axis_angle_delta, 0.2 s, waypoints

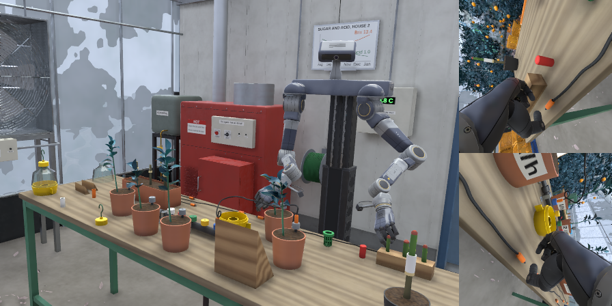R 502 -123 44, 1 -54 -84, 100 1 0, 13, tips 17 27 106, 17 67 108, 6 44 74, -10 40 66, -21 39 60. L 502 480 43, 0 54 -84, -100 0 0, 14, tips 18 -27 106, 17 -67 108, 6 -44 74, -10 -40 66, -21 -39 60. Base. Camera 1935 826 624, -77 -61 -18, -63 78 3

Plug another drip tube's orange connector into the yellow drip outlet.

right position: 0.0 0.1 -0.4; gripper: 1.0; thumb: 0.0 0.4 -0.1; index: 0.0 -0.4 -0.2; middle: 0.0 0.0 -0.1; ring: 0.0 0.0 0.0; little: 0.0 0.0 -0.1
left position: 0.0 0.0 -0.4; rotation: 0.92 0.01 -0.39 1.3; gripper: 1.0; thumb: 0.0 -0.4 -0.1; index: 0.1 0.5 -0.2; middle: 0.0 0.0 0.0; ring: 0.0 0.0 0.0; little: 0.0 0.0 -0.1
base: 0.0 0.0 0.0
